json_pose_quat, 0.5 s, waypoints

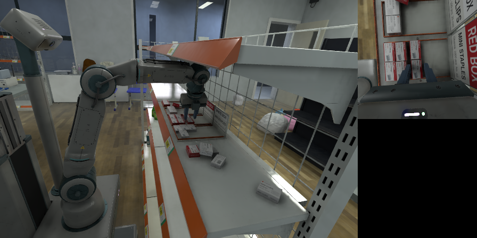R 521 161 990, 3 37 -93, 100 1 4, 35. Base. Camera 291 -560 1280, 22 90 -38, 98 -21 5
{"arm": {"position": [0.521, 0.161, 0.990], "rotation": [0.119, -0.687, -0.702, -0.147], "gripper": 0.035}, "base": [0.000, 0.000, 0.000]}

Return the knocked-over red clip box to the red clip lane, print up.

{"arm": {"position": [0.520, 0.228, 1.009], "rotation": [-0.148, -0.510, -0.828, -0.180]}, "base": [0.000, 0.000, -0.001]}
